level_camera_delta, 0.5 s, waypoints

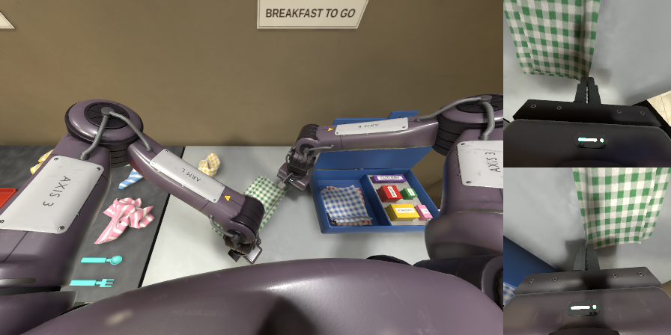R 151 623 339, -4 100 2, -78 -4 62, 2. L -30 623 107, -3 100 2, 79 4 -62, 2. Base. Head -8 54. Camera 667, 0 81 59, 100 0 0

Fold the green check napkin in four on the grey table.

R516522487498500496498 L516522487497500496502 B500500500
